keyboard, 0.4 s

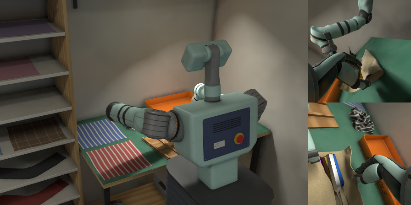R 235 968 1743, 22 96 -16, -78 27 57, 0, tips 13 33 105, 19 41 105, 4 37 104. L 191 972 1619, 34 91 23, -76 41 -51, 45, tips 13 -10 104, 18 -68 105, 4 -68 106. Base. Camera 1013, 1 44 90, 100 -2 0

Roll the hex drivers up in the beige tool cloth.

L> d1 f11 w1
